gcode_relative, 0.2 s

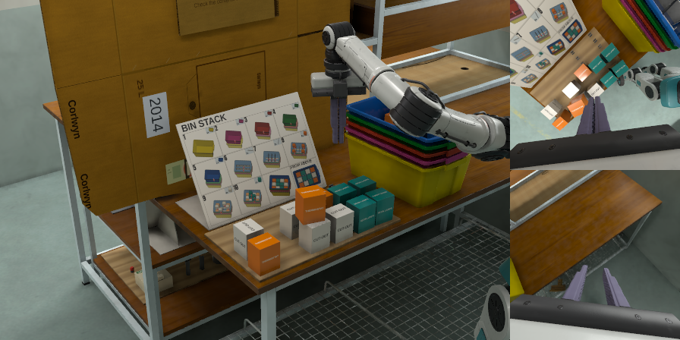R 425 -327 1209, 45 9 -89, -20 -96 -20, 38. L 159 583 1182, -2 -3 -100, -7 -100 3, 3. Base. Camera -1343 894 1869, 89 -6 -45, -8 -100 -2

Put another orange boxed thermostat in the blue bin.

T2 G91 G1 X-3.0 Y3.8 Z-4.0 A0.0 B0.0 C1.0 S42.6
